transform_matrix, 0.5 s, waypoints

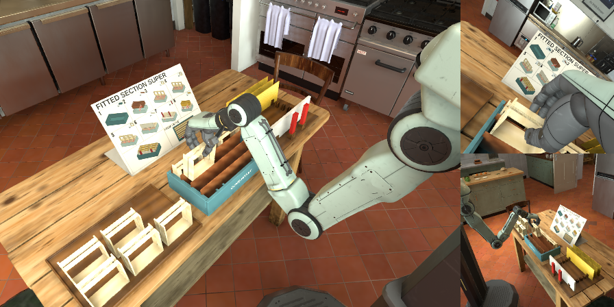R 532 295 212, 10 8 -99, 85 50 13, 28, tips 19 32 149, 31 79 150, 9 80 149, -13 50 69. Base. Camera -170 447 871, 68 -25 -69, -32 -95 2
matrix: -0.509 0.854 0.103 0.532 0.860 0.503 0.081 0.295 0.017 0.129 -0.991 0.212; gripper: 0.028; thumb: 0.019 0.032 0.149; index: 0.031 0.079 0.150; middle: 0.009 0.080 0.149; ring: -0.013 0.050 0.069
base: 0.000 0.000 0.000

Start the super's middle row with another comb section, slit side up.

matrix: -0.509 0.859 0.061 0.538 0.861 0.507 0.048 0.299 0.011 0.077 -0.997 0.207; gripper: 0.014; thumb: 0.018 0.038 0.147; index: 0.030 0.077 0.150; middle: 0.008 0.078 0.149
